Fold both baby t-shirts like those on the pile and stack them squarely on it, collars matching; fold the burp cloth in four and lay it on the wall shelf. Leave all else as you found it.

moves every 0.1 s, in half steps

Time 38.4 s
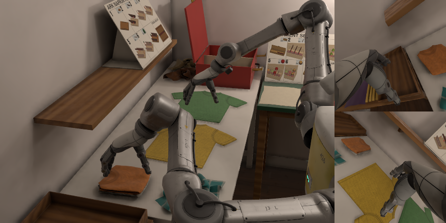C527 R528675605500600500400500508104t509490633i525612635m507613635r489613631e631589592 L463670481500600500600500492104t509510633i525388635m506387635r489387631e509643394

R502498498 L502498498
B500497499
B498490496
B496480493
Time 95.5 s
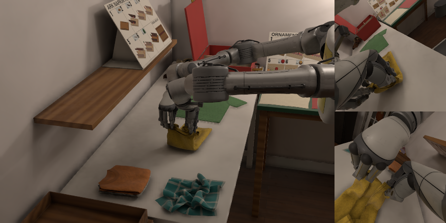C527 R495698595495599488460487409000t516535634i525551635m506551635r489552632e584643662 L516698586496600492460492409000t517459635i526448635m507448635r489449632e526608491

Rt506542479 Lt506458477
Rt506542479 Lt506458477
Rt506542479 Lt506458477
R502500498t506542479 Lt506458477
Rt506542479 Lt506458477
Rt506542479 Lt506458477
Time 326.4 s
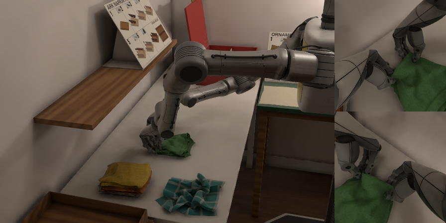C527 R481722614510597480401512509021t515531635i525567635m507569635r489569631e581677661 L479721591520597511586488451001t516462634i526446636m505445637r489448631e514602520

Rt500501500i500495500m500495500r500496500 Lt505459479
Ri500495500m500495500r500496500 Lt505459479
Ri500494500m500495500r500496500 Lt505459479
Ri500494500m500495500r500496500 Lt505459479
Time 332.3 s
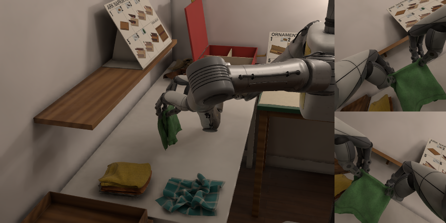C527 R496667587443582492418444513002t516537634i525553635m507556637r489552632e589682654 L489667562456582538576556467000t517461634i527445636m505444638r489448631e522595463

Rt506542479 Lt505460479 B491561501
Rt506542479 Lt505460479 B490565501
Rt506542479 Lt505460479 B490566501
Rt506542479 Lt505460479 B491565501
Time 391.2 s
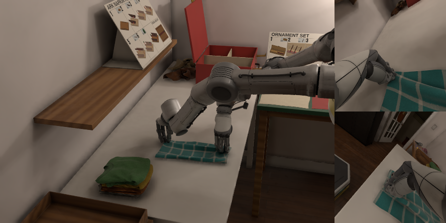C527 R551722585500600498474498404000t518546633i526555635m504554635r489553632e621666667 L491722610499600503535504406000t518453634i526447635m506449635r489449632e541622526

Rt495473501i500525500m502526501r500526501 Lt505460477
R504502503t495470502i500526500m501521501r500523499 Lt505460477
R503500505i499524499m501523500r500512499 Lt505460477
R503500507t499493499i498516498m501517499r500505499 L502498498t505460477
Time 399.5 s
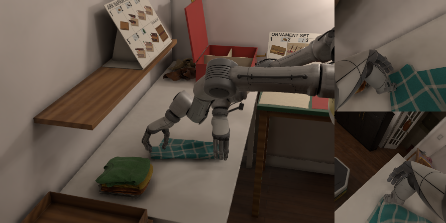C527 R547715567499600496487496401040t514523634i525578635m506579635r489580631e608665657 L480715585496600500600504508040t514477634i525421636m507422635r489421632e537615518

R504478517500510500500t500504499i500499500m500499500 L506476513500516500500
R506472527500516500500t501514497i500494499m500497499 L509468522500526500500
R507472535500520500500t500501500i500498500m500498500 L514468528500534500500e499478496
R507482533500520500500t500505500i500496500m500498500 L514476532500538500500e500482502
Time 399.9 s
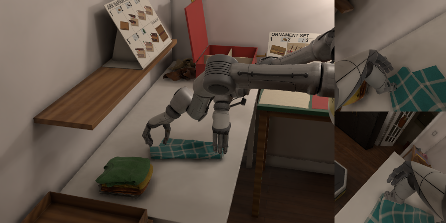C527 R547710572499600496477496403027t516532633i525574635m506576635r489576631e612664662 L481710589496600500599504491040t514477634i525421636m507422635r489421632e537611517

R504492531500520500500t499494501i500501500m500500501 L512488532500536500500
R502498527500518500500i500501500 L510496532502536500500
R505500523500518500500 L510498532502538500500
R505498523502518500500m500499500 L510496532502538498500
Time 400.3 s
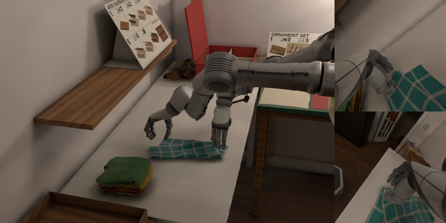C527 R548710578499600496464496407033t515527634i525575635m506576636r489576631e617664666 L483709597496600501593504465040t514477634i525421636m507422635r489421632e537610517

R505498523502518500500 L511496534500538498500
R505498523500520500500 L509498534502538500500
R505500523500520500500 L509498536502538500500e507508523
R505500523500520500500 L509498534502536500500
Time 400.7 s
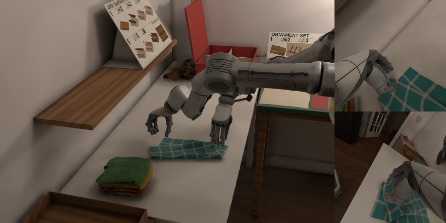C527 R549710584498600497451496413033t515526634i525575635m506575636r489576631e623666668 L485709604497600502580503440040t514477634i525421636m507422635r489421632e537611519

R503500525500520500500 L511498536500536500500
R503502525500524500500 L509502534500538500500e513514536
R503506525502524500500 L511506534502538500500e516516543
R505510523502522500500 L510514528502532498500e526510558
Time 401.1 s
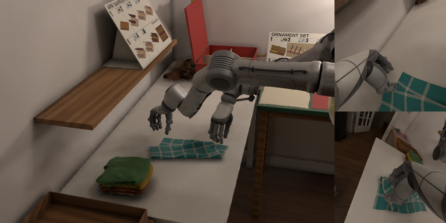C527 R549710589498600497438496422033t515526634i525575635m506575636r489576631e629669670 L487710612498600502561503421040t514477634i525421636m507422635r489421632e540612526

R503512521500520500500 L504510527502524502500e530512557
R504514517500518500500 L504512525501520504500e514542528
R502514514502518500500 L509512522500520502500e503566496
R500512512502516500500 L512516512498520498500e503572490
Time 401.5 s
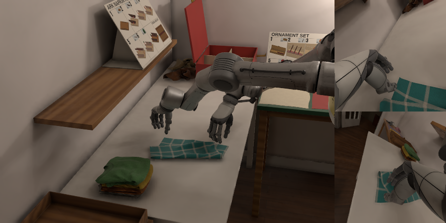C527 R549713593498600497429496430033t515526634i525575635m506575636r489576631e634672669 L487712618498600504549504413040t514477634i525421636m507422635r489421632e543618532

R501510508500512500500 L508512503500514500500e503556494
R501502504 L506502499500508500500e502532498
L505498497
hold
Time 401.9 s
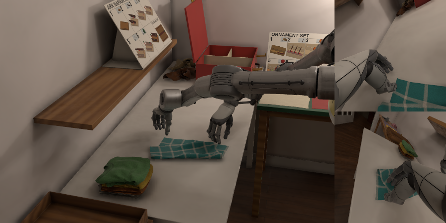C527 R549715595497600497424496435033t515526634i525575635m506575636r489576631e636674669 L488715619499600503541503409040t514477634i525421636m507422635r489421632e543624530

hold
hold
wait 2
L507496495
hold
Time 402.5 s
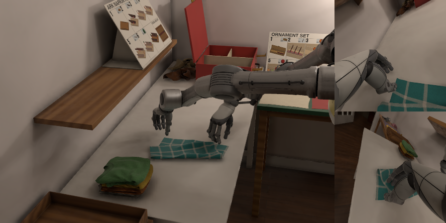C527 R549715595497600497424496435033t515526634i525575635m506575636r489576631e636674669 L488715619499600503541503409040t514477634i525421636m507422635r489421632e543624530

L505496495
hold
hold
R505504497500502500500t500501500i500498500m500498499r500498500 L507502497500502502500
R507510495500504500500t500502500i500499500 L508508497500506502500
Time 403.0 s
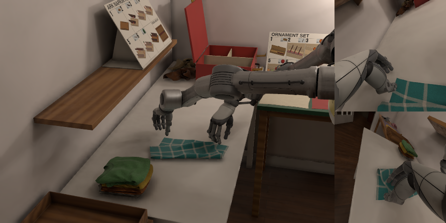C527 R549715595498600497423496436031t515527634i525574635m506574635r489575631e636674668 L488715619498600503540503409040t514477634i525421636m507422635r489421632e543624530

R509520493502506500500t501510498i500495499m500497499r500498500 L510518497500510500500
R509524493502508500500t500501500i500499500m500500501 L510522497500510500500
R509528495t500504499i500497500m500499500 L508528497
R505530497t499496501i500501500m500501500 L507526497502502500500
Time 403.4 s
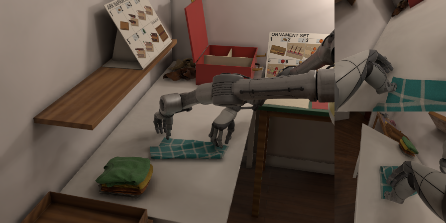C527 R551720594498600498421497439025t515531633i525572635m506573635r489573631e639678666 L489720619499600503535503407040t514477634i525421636m507422635r489421632e545631531

R502524498i500501500 L507522497
R502518498 L503516496
hold
Rt500502500r500497500 L505506495
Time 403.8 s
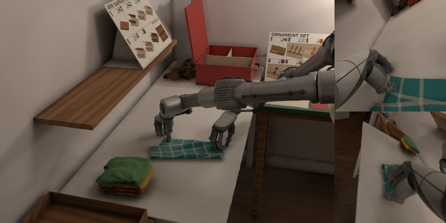C527 R551723594497600498421497439027t515530633i525573635m506573635r489573631e640679665 L489723619499600503535503406040t514477634i525421636m507422635r489421632e547635532

R500506498t500506499i500497500m500498500r500495500
Rt501510498i499495499m500497499 L505506497
Rt500510498
Rt500504500r500498500 Lt500501501
